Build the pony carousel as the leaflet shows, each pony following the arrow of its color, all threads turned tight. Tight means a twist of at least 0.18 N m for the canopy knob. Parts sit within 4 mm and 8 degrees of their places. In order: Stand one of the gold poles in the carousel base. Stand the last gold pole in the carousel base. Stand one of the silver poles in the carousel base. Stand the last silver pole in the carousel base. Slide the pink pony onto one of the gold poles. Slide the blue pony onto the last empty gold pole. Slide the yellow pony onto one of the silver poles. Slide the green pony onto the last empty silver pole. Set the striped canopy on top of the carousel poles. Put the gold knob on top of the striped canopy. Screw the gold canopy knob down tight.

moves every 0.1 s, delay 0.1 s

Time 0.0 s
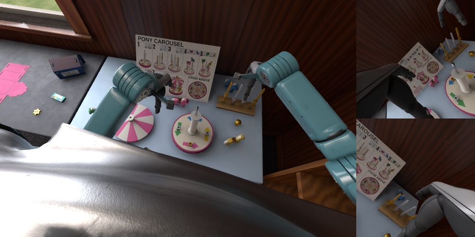C564 R566628347500600500531500595096t515488623i521606624m504606625e592587258 L486623330500600500469500405096t515512623i521394624m504394625e429608265 E518564

hold
Rm500498500
Ri498500500m500481499
Ri496500500m500456485
Ri495500500m501445462
Rm502460457
Ri498500500m502483470
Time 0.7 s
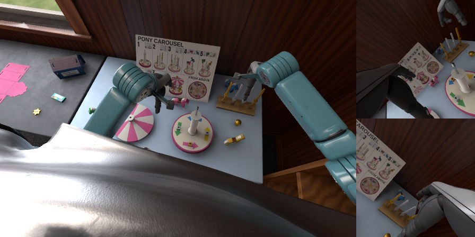C564 R566628347500600500531500595076t515488623i517605624m505552599e592587258 L486623330500600500469500405096t515512623i521394624m504394625e429608265 E518564

hold
Rm500499493
Ri500499500m500500495
R500497501t500506501i500494501
R501493504t500511501i500489501
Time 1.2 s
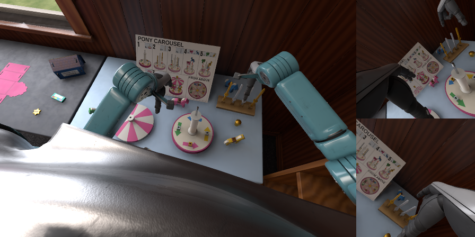C564 R566628347500600500531500595071t515488623i516604624m506544575e592587258 L486623330500600500469500405096t515512623i521394624m504394625e429608265 E518564

R502488510t500512501i500486498
R504484516t500511499i499486492
R508480522501501500500t500510493i500487484
R514476527t500512485i501489485
R519474529502501499500t500511484i501490491
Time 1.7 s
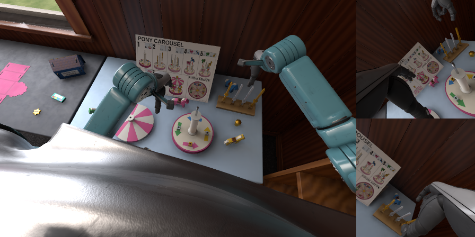C564 R569621354500600501531499595040t516507621i516580613m506544575e591583263 L486623330500600500469500405096t515512623i521394624m504394625e429608265 E518564

R525472528t500509489i501490498
R530473523502501499500t501512495i500495500
R535473519i501495500
R540476512502501500500t500501499i500496499m500500499
R542477506502501500500t500503498i501491496m500500497
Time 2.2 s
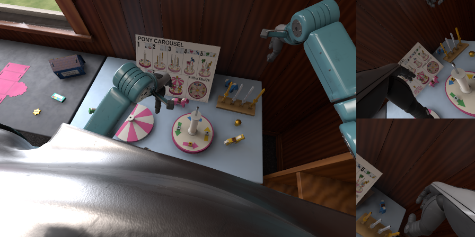C564 R584606367501600503533497594018t516524607i517569608m506544574e591572271 L486623330500600500469500405096t515512623i521394624m504394625e429608265 E518564

R543481499502501499500t501500500i500499500m500499500
R543484494t501503500m500500501
R540488491501501499500t500502500i500499501m500500501
R536493489501501500500t500508498i501492497m500500497e520495487
R529498488501501500500t500501500i500501500m500500501
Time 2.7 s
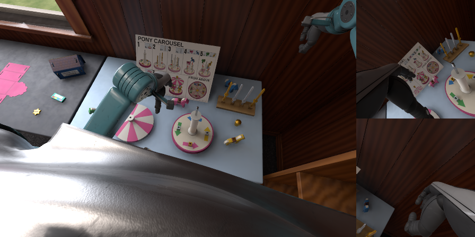C564 R605598365502600506534494594013t517526606i518565607m506543574e600566269 L486623330500600500469500405096t515512623i521394624m504394625e429608265 E518564

R523502489m500500501
R515506492
R508507496
R503505498
R501503499
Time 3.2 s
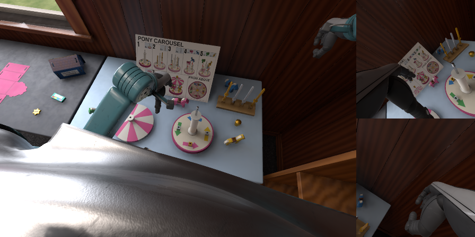C564 R614599361502600506535493594013t517527606i517567607m506543574e606567263 L486622330500600500469500405096t515512623i521394624m504394625e429608265 E518564

hold
hold
hold
B499505502
B497516506
B493531511
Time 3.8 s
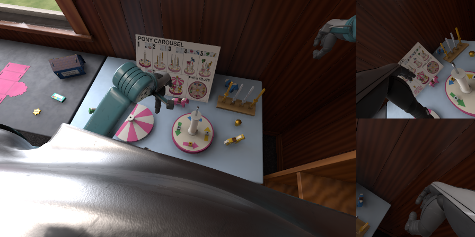C564 R614600360502600506535493593013t517527606i517567607m506543574e605567263 L486622330500600500469500405096t515512623i521394624m504394625e429608265 E518564

B490544515
B488552518
B488555519
B489552518
B490543515
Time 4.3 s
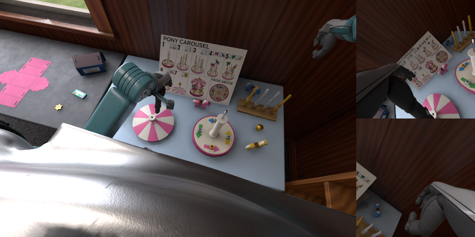C564 R614600360502600506535493594013t517527606i517567607m506543574e606567263 L486622330500600500469500405096t515512623i521394624m504394625e430608265 E518564

B493530511
B497514505
hold
hold
hold
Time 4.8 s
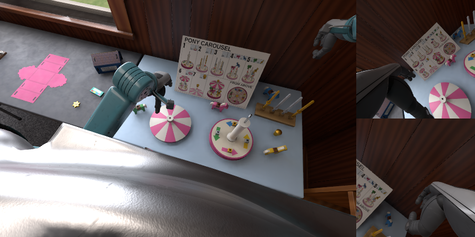C564 R615600360503600506535493593013t517527606i517567607m506543574e607567263 L487622330500600500469500405096t515512623i521394624m504394625e430608265 E518564

hold
hold
hold
hold
hold
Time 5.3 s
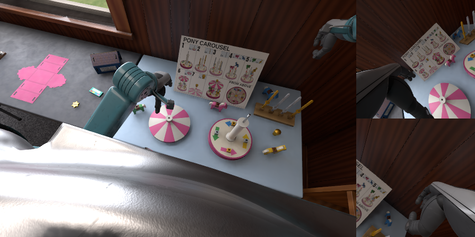C564 R614600360502600506535493593013t517527606i517567607m506543574e606567263 L486622330500600500469500405096t515512623i521394624m504394625e430608265 E518564

R499503500e498506501 L499504500e501504499
R499509500e497513501 L499509500e503510498
R500516500e497520501 L500515500e504517497
R501520500e498524501 L501520500e504521498
R500525500e497528501 L500525500e502523497
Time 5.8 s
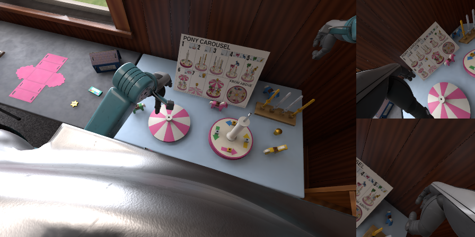C564 R614600360502600506535493593013t517527606i517567607m506543574e605568263 L486623329500600500469500405096t515512623i521394624m504394625e430608264 E518564

R500527501e497529501 L500527500e502523496
R500526500e498527501 L500526500e502523497
R500524500e499526501 L500523500e502523498
R500522500e499525501 L500522500e502522499
R500522500e499525502 L500522500e502522499
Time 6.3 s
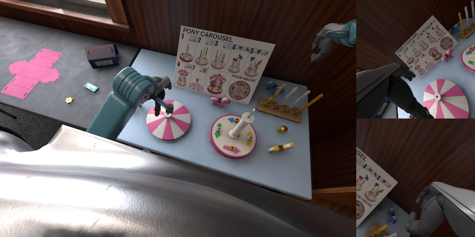C564 R614602359502600506535493593013t517527606i517567607m506543574e603571262 L486624328500600500469500405096t515512623i521394624m504394625e430609261 E518564

R500521500e500524502 L500521500e502522500
R500522500e500524502 L500521500e502522500
R501522500e500525501 L500522500e502522499
R500521500e500525502 L500521500e502522500
R500520500e501524502 L500520500e502522500
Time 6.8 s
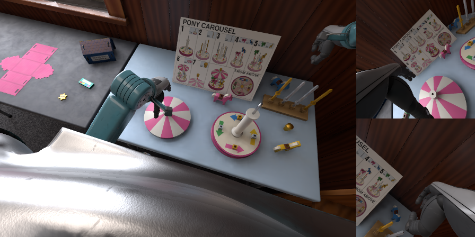C564 R613602357502600506535493593013t517527606i517567607m506543574e603573260 L485625326500600500469500405096t515512623i521394624m504394625e431609258 E518564

R500520500e501524502 L500520501e503522500
R501522500e500525502 L500522500e502522499
R500521500e500525502 L500521500e502522500
R499521500e501525502 L500521500e502522500
R500521500e501526502 L500521500e503522499
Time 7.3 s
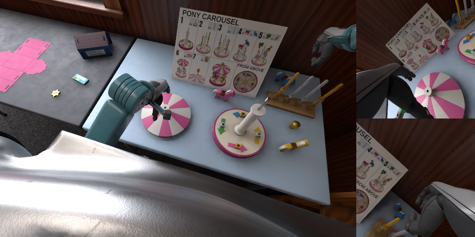C564 R612602354502600506535493594013t517527606i517567607m506543574e602575258 L484624324500600500469500405096t515512623i521394624m504394625e431609255 E518564

R500522500e500526502 L500522500e503522498
R500519500e500525502 L500519500e504522499
R500514500e501524503 L500514500e505522502
R500507500e500517503 L500508500e505516501
Re499507502 L500503500e503507499
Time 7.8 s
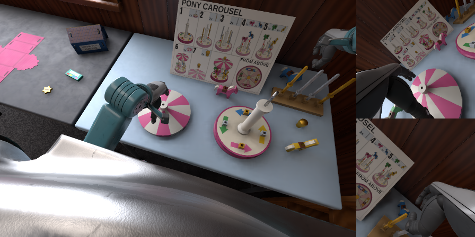C564 R611601351502600506535493593013t517527606i517567607m506543574e602577256 L483623320500600500469500405096t515512623i521394624m504394625e431609252 E518564

hold
hold
hold
hold
R501508499
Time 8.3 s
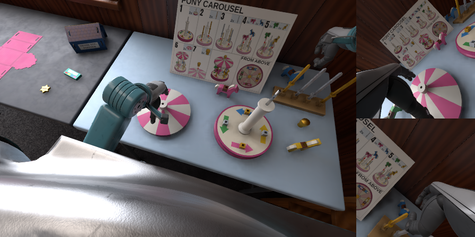C564 R611599351502600506535493593013t517527606i517567607m506543574e601577256 L483622320500600500469500405096t515512623i521394624m504394625e432609251 E518564

R501516498
R502523498
R501525499
R500522500
R500516500
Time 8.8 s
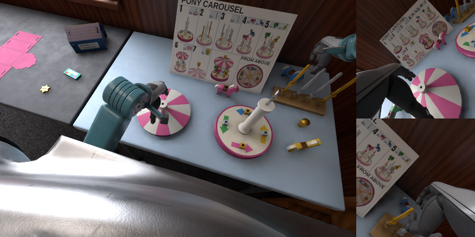C564 R612608350502600506535493593013t517527606i517567607m506543574e600580254 L483622320500600500469500405096t515512623i521394624m504394625e432609251 E518564

R500509500
hold
hold
R500500500500501500500
hold
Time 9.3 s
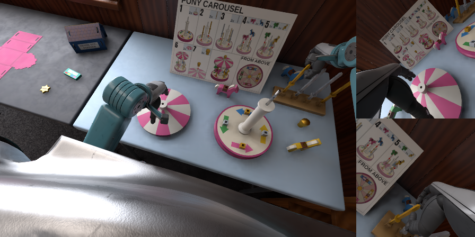C564 R612612350502600506535493593013t517527606i517567607m506543574e600582253 L483622320500600500469500405096t515512623i521394624m504394625e432609251 E518564

hold
Rt500504500i500496500
hold
Ri501495500
Rt501503500i501495500
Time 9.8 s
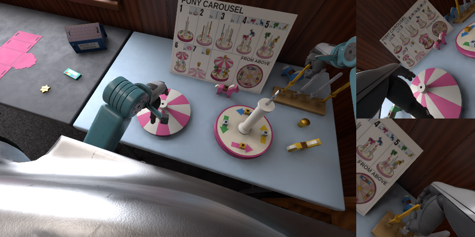C564 R612612350502600506536493593009t517530606i518564607m506543574e600582253 L483622320500600500469500405096t515512623i521394624m504394625e432609251 E518564

Ri500495500
Rt500502500i500495500
Rt500502500i501495500
Rt500503500i501495500
Rt500503500i501495500
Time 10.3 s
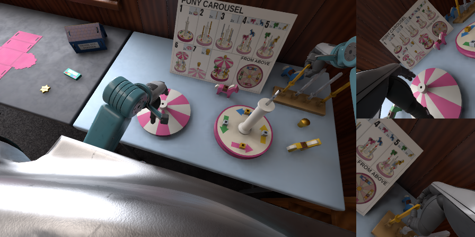C564 R612612350502600506536493593001t518534606i519556608m506543574e600582253 L483622320500600500469500405096t515512623i521394624m504394625e432609251 E518564

Ri500498500
Rt500500499i500499499
Rt500503498i500497497m500500498
Rt501504497i501495496m500500497
Ri501496498m500500497
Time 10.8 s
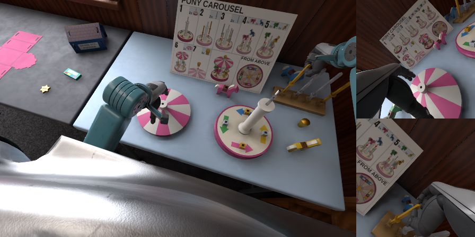C564 R612612350502600506536493593000t518535606i519554607m506543573e600582253 L483622320500600500469500405096t515512623i521394624m504394625e432609251 E518564

R500496500t501505498i501495498m500500497
R500488500t500505498m500500497
R499481499500498500500m500500497
R497477498500496500500m500500497
R491478494500490500500
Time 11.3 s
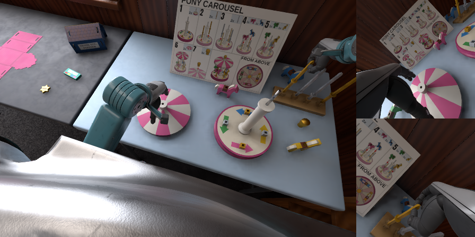C564 R611607350502600506534493594000t518535606i519554608m506543568e600580254 L483622320500600500469500405096t515512623i521394624m504394625e432609251 E518564

R483480489500481500500i501494497m500500497
R475484484500471500500
R468485481500463500500
R463488479500459500500m500501498
R461491477499458501500
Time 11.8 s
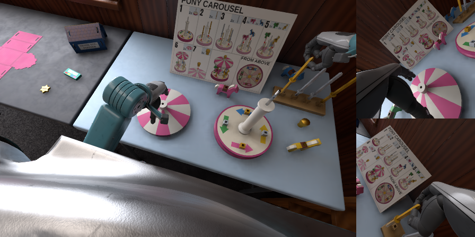C564 R600597343500600507489493599000t518535606i519554608m506543565e605578250 L483622320500600500469500405096t515512623i521394624m504394625e432609251 E518564

R460495477499457501500
R459498478499457501500
R459501479500459501500
R461503481500461501500
R465505483499466500500
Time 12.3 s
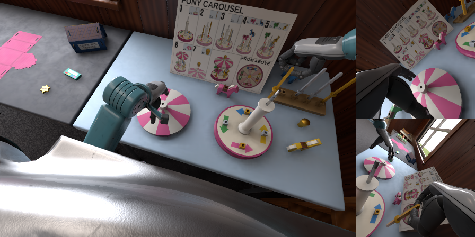C564 R579595331495600505425493565000t518535606i519554608m506544563e607577250 L483622320500600500469500405096t515512623i521394624m504394625e432609251 E518564

R471507486499472500500
R478507490499480501500
R485506493500487501500
R492504496500493500500
hold
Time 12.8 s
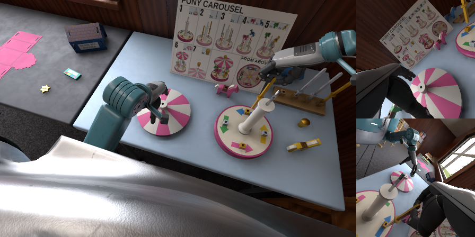C564 R567598325494600503405493531000t518535606i519554608m506544563e603577255 L483622320500600500469500405096t515512623i521394624m504394625e432609251 E518564

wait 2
Rm499498499
hold
Rm499498500
hold
Rm500499501
Rm500499501
hold
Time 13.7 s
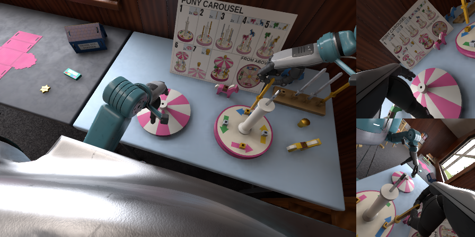C564 R566599325494600502405493530000t518535606i519554608m505541563e602577255 L483622320500600500469500405096t515512623i521394624m504394625e432609251 E518564

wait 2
R500502500500500501500
R499504500500501502500
R499505500501502502500
R500505500501503502500
R501506500
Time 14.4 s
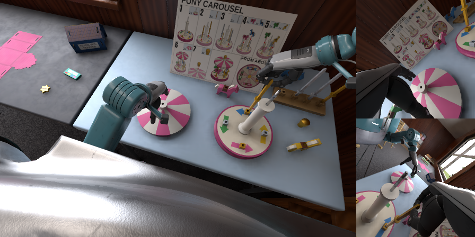C564 R566600325492600503406491532000t518535606i519554608m505541564e602578254 L483622320500600500469500405096t515512623i521394624m504394625e432609251 E518564

R500506500500502501500
R500506500
R500506500
R500506500
R500506500
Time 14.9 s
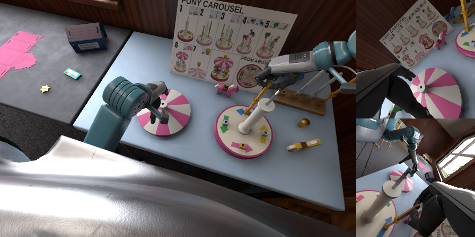C564 R566603325490599503407490534000t518535606i519554608m505541564e602580252 L483622320500600500469500405096t515512623i521394624m504394625e432609251 E518564

R500506500
R500506500
R500506500
R500506500
hold
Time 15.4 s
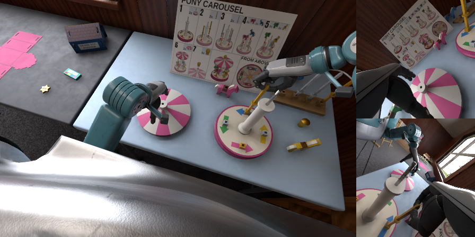C564 R566607325490599503407490534000t518535606i519554608m505541564e602581252 L483622320500600500469500405096t515512623i521394624m504394625e432609251 E518564

hold
hold
E493496
E471484
E438465
E407447
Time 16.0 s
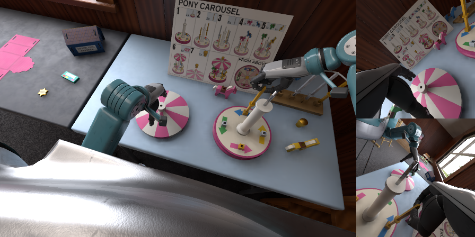C563 R563607327490599503405490531000t518535606i519554608m505541564e601582255 L480622319500600500472500404096t515512623i521394624m504394625e432610248 E516563

E387436
E385435
E402445
E436464
hold
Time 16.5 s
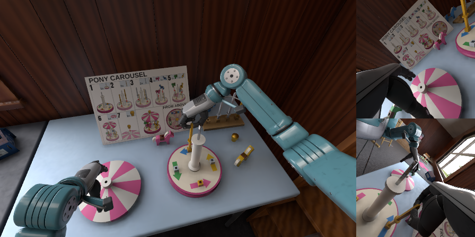C546 R504614342490599498403490478000t518535606i519554608m505541564e574588300 L438629293500600500526500403096t515512623i521394624m504394625e432616207 E485545

hold
hold
hold
hold
hold
Rt500504498i501495497m500499500
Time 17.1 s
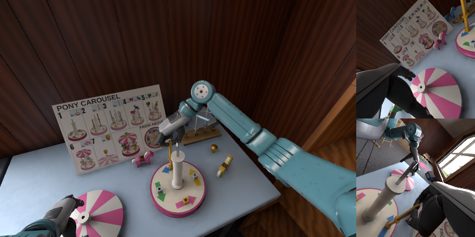C542 R491615342490599497406490467000t518535606i519554608m505541564e566590307 L431630285500600500537500407096t515512623i521394624m504394625e435618199 E478541

Rt500502499i500498499
Rt500499500i500501500m500501500
Rm500501500
Rt500498500i500502500
Rt500497501i500502500
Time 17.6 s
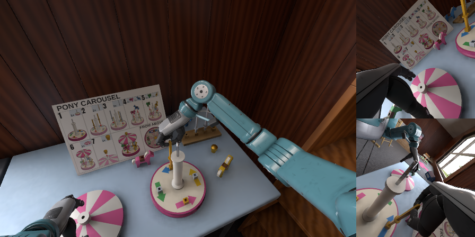C542 R491615342490599497406490467000t518534606i519555608m505541564e566590307 L431630285500600500537500407096t515512623i521394624m504394625e435618199 E478541

Rt500495500i499505500m500500501
Rt499491500i498511500m500501505
Rt500494500m501500506
Rt500498500m501500506
Rm501501505
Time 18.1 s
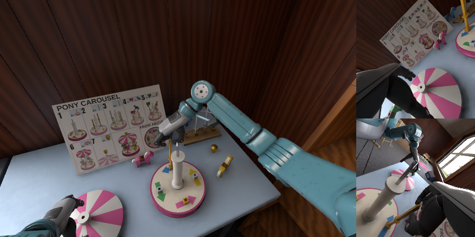C542 R491615342490599497406490467014t517525606i517566608m506541569e566590307 L431630285500600500537500407096t515512623i521394624m504394625e435618199 E478541

Rm500502504
Rm500502503
hold
hold
hold
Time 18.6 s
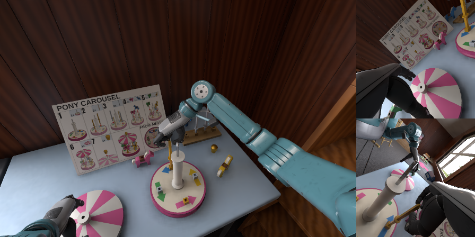C542 R491615342490599497406490467014t517526606i517567608m506544574e566590307 L431630285500600500537500407096t515512623i521394624m504394625e435618199 E478541

R500499500
R500493500
R500486500
R501481502500501500500
R503479505500503500500
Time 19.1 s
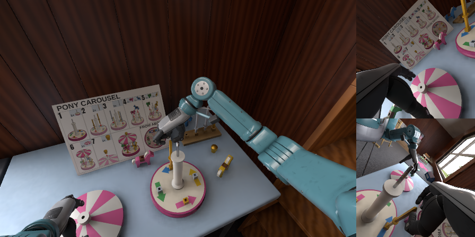C542 R491611342490599497406490467014t517526606i517567608m506544574e566589308 L431630285500600500537500407096t515512623i521394624m504394625e435618199 E478541

R510483514500509500500
R518490523500515500500
R526498533500523500500
R533502541500529499500
R538503547500533499500
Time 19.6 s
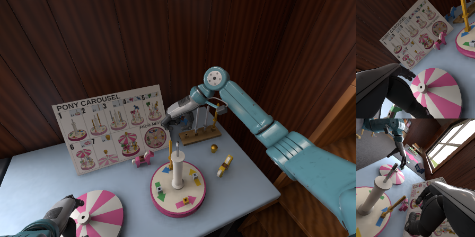C542 R500606353490599499401490493014t517526606i517567608m506544574e571586309 L431630285500600500537500407096t515512623i521394624m504394625e435618199 E478541

R541504549500536499500
R543505549500537499500
R544504549500537499500
R545503549500537499500
R544502548501537499500
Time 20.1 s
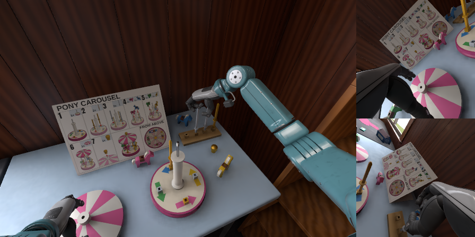C542 R522608378493600503416492554014t517526606i517567608m506544574e580584307 L431630285500600500537500407096t515512623i521394624m504394625e435618199 E478541

R541501543501535499500
R537500537500531499500
R530499531500525499500
R524499525500520499500
R517499517500515500500
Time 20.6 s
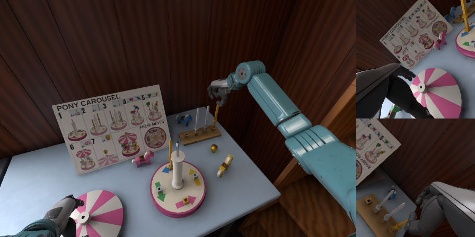C542 R542608398496600506457493590014t517526606i517567608m506544574e580580309 L431630285500600500537500407096t515512623i521394624m504394625e435618199 E478541

R511500511501510500500
R506500505
R502500502500501499500
hold
hold
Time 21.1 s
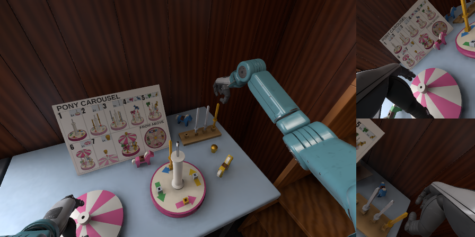C542 R546608402497600506468493595014t517526606i517567608m506544574e579579311 L431630285500600500537500407096t515512623i521394624m504394625e435618199 E478541

R500508499
R500516499500501500500
R500522499
R500524499
R500521499
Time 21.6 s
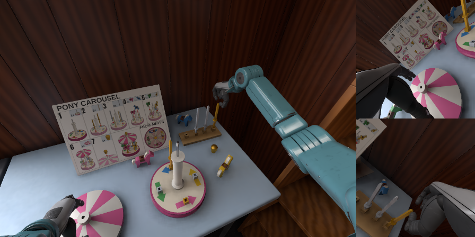C542 R546614402498600506469493595014t517526606i517567608m506544574e579581310 L431630285500600500537500407096t515512623i521394624m504394625e435618199 E478541

R500516500
hold
R500503500
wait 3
Rt500505500i501494499
hold
